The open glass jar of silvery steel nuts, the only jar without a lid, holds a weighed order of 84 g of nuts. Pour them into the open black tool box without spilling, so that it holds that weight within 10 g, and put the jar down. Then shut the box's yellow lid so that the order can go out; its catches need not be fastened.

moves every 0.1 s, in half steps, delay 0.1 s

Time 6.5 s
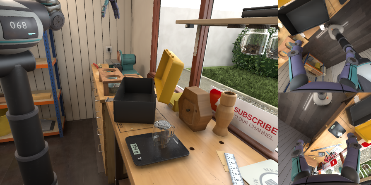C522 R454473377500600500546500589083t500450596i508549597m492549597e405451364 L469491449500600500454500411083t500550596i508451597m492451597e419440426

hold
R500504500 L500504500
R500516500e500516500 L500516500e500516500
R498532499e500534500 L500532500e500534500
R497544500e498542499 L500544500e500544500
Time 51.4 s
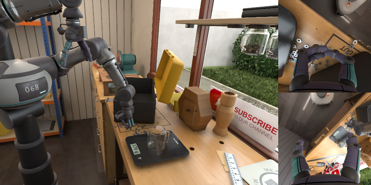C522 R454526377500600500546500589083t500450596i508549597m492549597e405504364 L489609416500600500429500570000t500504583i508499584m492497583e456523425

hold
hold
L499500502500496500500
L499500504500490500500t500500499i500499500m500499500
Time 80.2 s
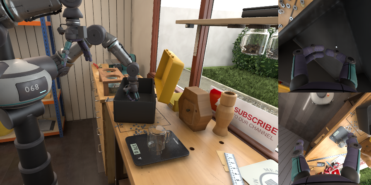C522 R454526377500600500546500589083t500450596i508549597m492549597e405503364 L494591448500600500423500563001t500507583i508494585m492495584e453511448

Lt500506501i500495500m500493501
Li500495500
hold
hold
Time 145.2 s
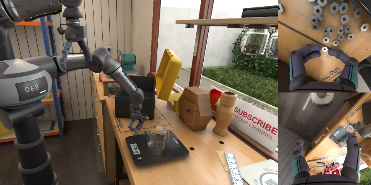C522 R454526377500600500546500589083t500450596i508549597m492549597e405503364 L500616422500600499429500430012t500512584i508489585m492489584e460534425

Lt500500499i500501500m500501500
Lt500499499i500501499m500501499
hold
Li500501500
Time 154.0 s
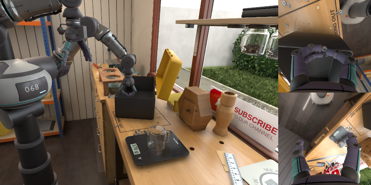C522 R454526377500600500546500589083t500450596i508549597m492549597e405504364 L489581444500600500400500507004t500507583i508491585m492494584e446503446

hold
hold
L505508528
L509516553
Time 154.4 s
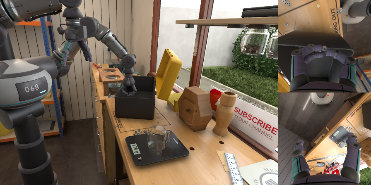C522 R454526377500600500546500589083t500450596i508549597m492549597e405503364 L489581444500600500400500507004t500507583i508491585m492494584e446503446

L512520563
L513522558
L509528536
L502534514
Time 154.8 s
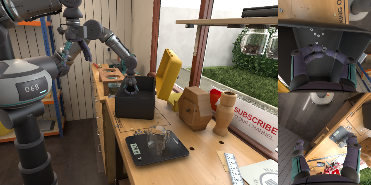C522 R454526377500600500546500589083t500450596i508549597m492549597e405503364 L492585456500600500400500507004t500507583i508491585m492494584e449507454

L500522503
L498508499
L498500499
hold
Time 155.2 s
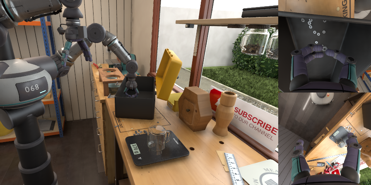C522 R454526377500600500546500589083t500450596i508549597m492549597e405503364 L492590458500600500400500507004t500507583i508491585m492494584e452509455

hold
hold
hold
hold
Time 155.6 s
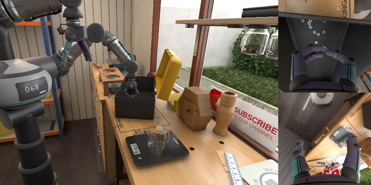C522 R454526377500600500546500589083t500450596i508549597m492549597e405504364 L492590458500600500400500507004t500507583i508491585m492494584e452509455

hold
hold
hold
L500498500i500501499
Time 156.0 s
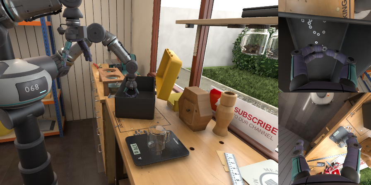C522 R454526377500600500546500589083t500450596i508549597m492549597e405504364 L492590458500600500400500507004t500507583i508491585m492494584e452509455

L500492500500502500500t500502500i500500499m500498500
L498476499500508500500t500504501i500498500m500495501
L496460492500518500500t500505501i500497501m500495501
L484456464500542500500
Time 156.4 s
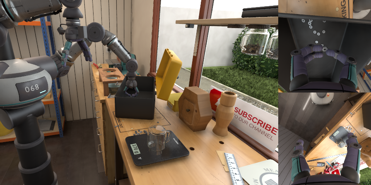C522 R454526377500600500546500589083t500450596i508549597m492549597e405504364 L492589458500600500400500509005t500508584i508491584m492493584e450508455

L470458432500566500500t500502500i500498500m500498500
L461474413500578500500
L457494405500580500500
L460516408500578500500
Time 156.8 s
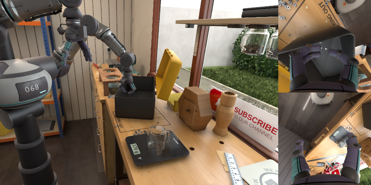C522 R454526377500600500546500589083t500450596i508549597m492549597e405504364 L487580445500600500414500551013t500512584i508488585m492489585e444501452

L463536417499572502500
L475566445499550502500
L489592475500528500500
L496602492498516499500
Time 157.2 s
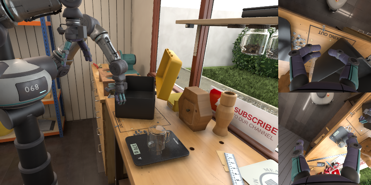C522 R454526377500600500546500589083t500450596i508549597m492549597e405504364 L479588428500600500450499586013t500512584i508488585m492489585e446503445

L500598500498510499500
L499578502500504500500
L500554500500502500500
L500528500500502500500
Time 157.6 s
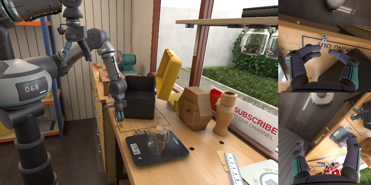C522 R454526377500600500546500589083t500450596i508549597m492549597e405504364 L479608427500600500458500591013t500512584i508488585m492489585e456516439

hold
hold
hold
hold
L500510500500494500500
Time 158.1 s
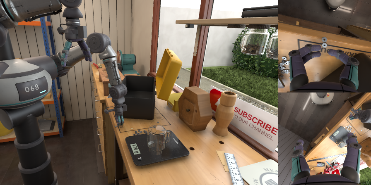C522 R454526377500600500546500589083t500450596i508549597m492549597e405503364 L479612427500600500458500591013t500512584i508488585m492489585e458519439

L500518500500490500500
L500518500
L500512500
hold
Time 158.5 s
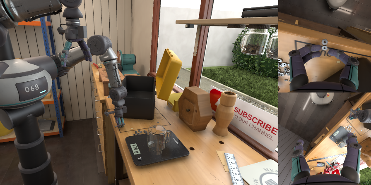C522 R454526377500600500546500589083t500450596i508549597m492549597e405504364 L479615427500600500454500589013t500512584i508488585m492489585e459521438

hold
Lt500498500i500501500m500501500
Lt500495500i500505500m500505500
hold
Lt500499500i500501500m500501500
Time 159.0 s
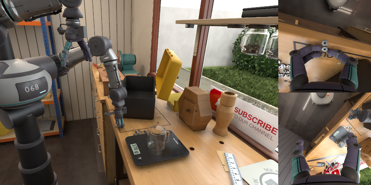C522 R454526377500600500546500589083t500450596i508549597m492549597e405504364 L479616427500600500454500589008t500510584i508490584m492491585e459522438

Lt500499499i500501499m500501499
hold
hold
Li500501500
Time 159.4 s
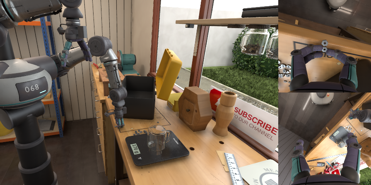C522 R454526377500600500546500589083t500450596i508549597m492549597e405504364 L479616427500600500454500589005t500508583i508491584m492492584e459522437

Lt500499501i500502501m500501501
Lt500499500i500501500
Lm500501500
L500498500t500498499i500502499
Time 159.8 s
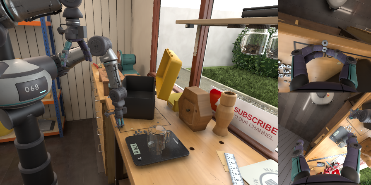C522 R454526377500600500546500589083t500450596i508549597m492549597e405504364 L479615427500600500454500589005t500508584i508492585m492493585e459522438

L500496500
L499492502
L500482503
L510448507t500501500i500500501m500499500
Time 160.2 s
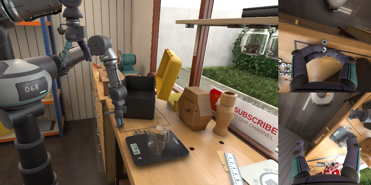C522 R454526377500600500546500589083t500450596i508549597m492549597e405504364 L479614428500600500454500589003t500507583i508492584m492494584e459521438

L518414513t500499500i500501500m500501500
L521398519
L521398522
L524406535i500502499
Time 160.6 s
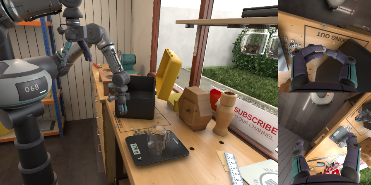C522 R454526377500600500546500589083t500450596i508549597m492549597e405504364 L483596431500600500454500589003t500507584i508492585m492494584e453510444

L527418551t500500501i500502500m500499501
L525448562i500503500
L513482541i500503499
hold
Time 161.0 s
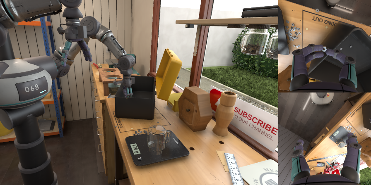C522 R454526377500600500546500589083t500450596i508549597m492549597e405503364 L488581442500600500454500589003t500507585i508493585m492494585e447504455

L500500500i500501499
Li500499500
hold
L499500504
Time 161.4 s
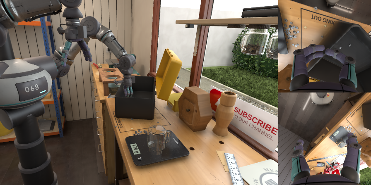C522 R454526377500600500546500589083t500450596i508549597m492549597e405504364 L488582442500600500454500589002t500507585i508494584m492493585e447504456

L504498515
L509494526
L508494530
L509502539
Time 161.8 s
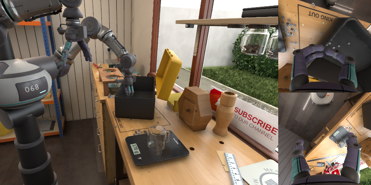C522 R454526377500600500546500589083t500450596i508549597m492549597e405504364 L489581446500600500455500589003t500507585i508493585m492493585e447504458

L514520556
L516536563
L510542541
L502536514
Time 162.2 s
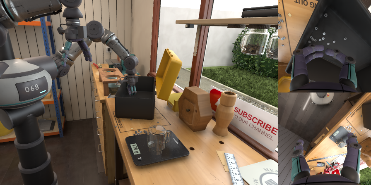C522 R454526377500600500546500589083t500450596i508549597m492549597e405503364 L492586457500600500454500589003t500507585i508493585m492493585e448508464

L499520502
hold
hold
L500498500t500501499
L501492498t500504499i500496500m500496500
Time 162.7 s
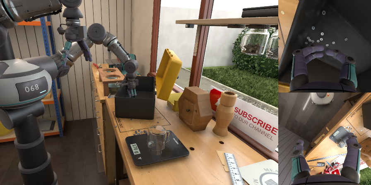C522 R454526377500600500546500589083t500450596i508549597m492549597e405503364 L492590458500600500454500589003t500507585i508493585m492493585e450511465

L500480497500498500500t500505500i500495500m500495500
L496466495500496500500
L486456475500492500500
L473454449500488500500
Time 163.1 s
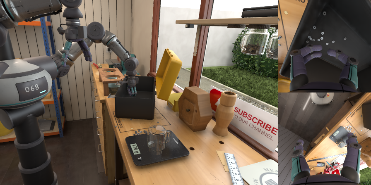C522 R454526377500600500546500589083t500450596i508549597m492549597e405504364 L492586458500600500453500588011t500511584i508490585m492490585e449509465

L463470427500486500500
L458488418500486500500
L455498414500486500500
L457506415500486500500
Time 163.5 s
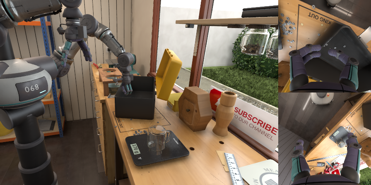C522 R454526377500600500546500589083t500450596i508549597m492549597e405504364 L485580443500600500445500583012t500512584i508489585m492489585e444501456

L463530427500488500500
L471556445499490502500
L483578468499492502500
L494590488
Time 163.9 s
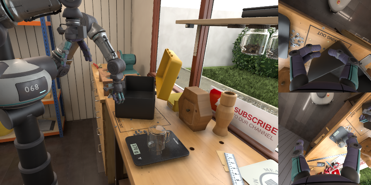C522 R454526377500600500546500589083t500450596i508549597m492549597e405504364 L477586428500600500437500578012t500512584i508488585m492488585e444501443

L498592499
L500586500
L500568500498498499500
L500546500
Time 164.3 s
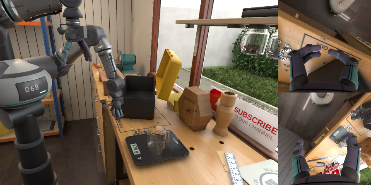C522 R454526377500600500546500589083t500450596i508549597m492549597e405503364 L476606426500600500436500577012t500512584i508488585m492488585e454513437

L500522500
hold
hold
hold
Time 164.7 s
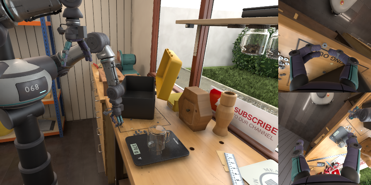C522 R454526377500600500546500589083t500450596i508549597m492549597e405503364 L476612426500600500435500576012t500512584i508488585m492488585e456518435

hold
L499510502
L499518502500502500500
L500516500
L500512500
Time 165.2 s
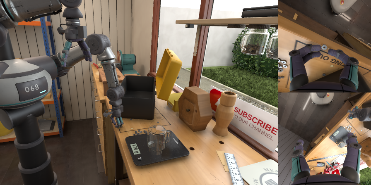C522 R454526377500600500546500589083t500450596i508549597m492549597e405504364 L476614426500600500436500577012t500512584i508488585m492488585e457519435

L500506500
hold
Lt500498500i500502500m500502500
Lt500495500i500505500m500505500
Lt500499500i500501500m500501500
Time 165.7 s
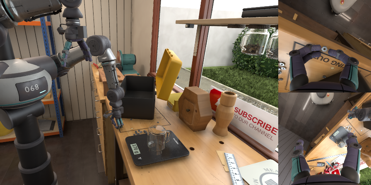C522 R454526377500600500546500589083t500450596i508549597m492549597e405503364 L476616426500600500436500577012t500512584i508489585m492489585e458521435

Lt500498499i500501499m500501499
Lt500498499i500501499m500501499
Lm500501500
Lt500499500
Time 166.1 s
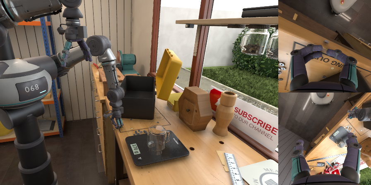C522 R454526377500600500546500589083t500450596i508549597m492549597e405504364 L476616426500600500436500577006t500509583i508491584m492491584e458521435

hold
hold
L500498500t500499500
L500494500
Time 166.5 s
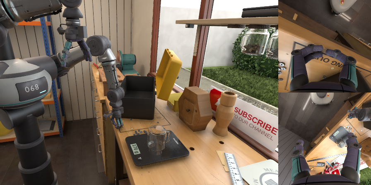C522 R454526377500600500546500589083t500450596i508549597m492549597e405504364 L476616426500600500436500577004t500508583i508492584m492492584e458521435

L500490500m500501500
L505488503i500501500
L532482518t500500501i500502501m500502501
L560474533t500499500i500501500m500501500
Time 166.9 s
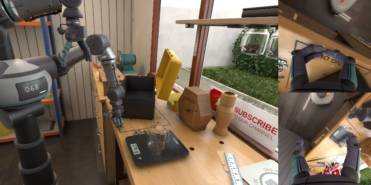C522 R454526377500600500546500589083t500450596i508549597m492549597e405504364 L477614426500600499436500577003t500507583i508492584m492492584e457519436

L563456535
L550434530t500501500i500500501
L526434519
L507464507t500501501
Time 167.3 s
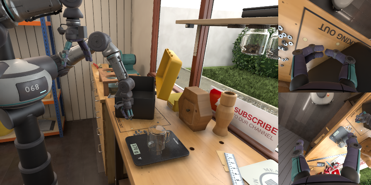C522 R454526377500600500546500589083t500450596i508549597m492549597e405504364 L489604433500600499436500577002t500506583i508493584m492494584e457517445

hold
hold
L500484500
L500468503
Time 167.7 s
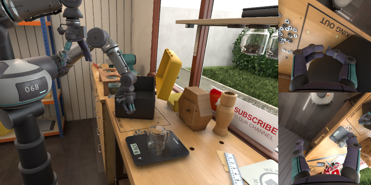C522 R454526377500600500546500589083t500450596i508549597m492549597e405503364 L490600434500600500436500577003t500507584i508493585m492494584e456514446

L500464503
L501460506
L502442518
L502428536
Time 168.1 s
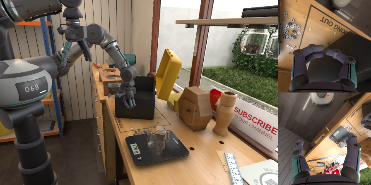C522 R454526377500600500546500589083t500450596i508549597m492549597e405504364 L490592435500600500436500577003t500507584i508493585m492494584e453510448

L504444564
L509474585
L510508586
L508534575
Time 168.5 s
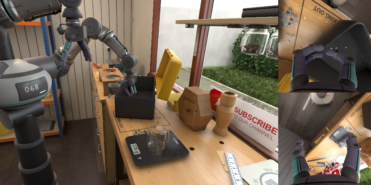C522 R454526377500600500546500589083t500450596i508549597m492549597e405503364 L491581448500600499436500577003t500507584i508493585m492494584e447505457

L503542544
L501538516
L500522503
hold
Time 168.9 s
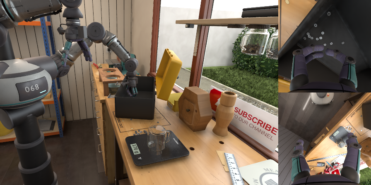C522 R454526377500600500546500589083t500450596i508549597m492549597e405504364 L492589458500600499436500577003t500507584i508493585m492494584e450510463

L498500499
hold
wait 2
L500498500t500504500i500497500m500496501
L500494500t500505500i500495500m500495501
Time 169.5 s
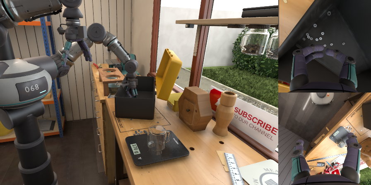C522 R454526377500600500546500589083t500450596i508549597m492549597e405504364 L492590458500600500436500577003t500507584i508493585m492494584e451511463

L501480498498494499500
L503464495497482498500m500497500
L520456475492460497500
L539456452488442496500
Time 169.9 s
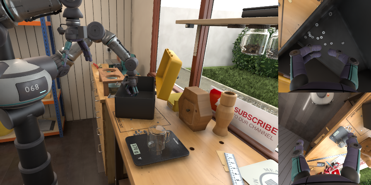C522 R454526377500600500546500589083t500450596i508549597m492549597e405504364 L493586458501600498431502573012t500512584i508489585m492489585e449508463

L551472435483434496500
L557488427483432496500
L561496425485432494500
L562500424485434494500
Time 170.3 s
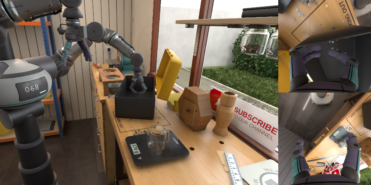C522 R454526377500600500546500589083t500450596i508549597m492549597e405503364 L502580447506599490408509539013t500512584i508488585m492488585e452510454

L561502425485434494500
L558508426485432494500
L553528432485436494500
L545550444486444495500
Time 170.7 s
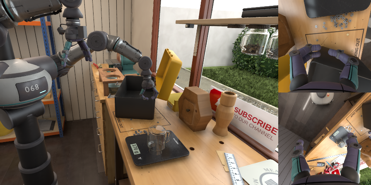C522 R454526377500600500546500589083t500450596i508549597m492549597e405503364 L517580428518597484403515481013t500512584i508488585m492488585e458518442

L526572467491462496500
L509588487495478497500
L502592497497486498500
L500588500497490500500
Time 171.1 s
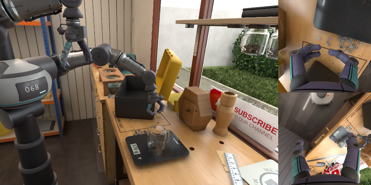C522 R454526377500600500546500589083t500450596i508549597m492549597e405503364 L523595420525595484414515452013t500512584i508488585m492488585e462532435

L499568502497494500500
L499546502500496500500
L499524502
hold
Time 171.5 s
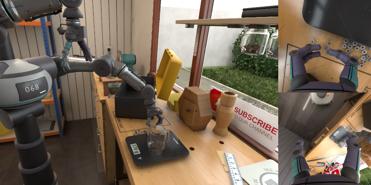C522 R454526377500600500546500589083t500450596i508549597m492549597e405503364 L523611420526595484416514447013t500512584i508488585m492488585e464543434

hold
L500498500
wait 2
L498510499500496500500
L498518499498494499500
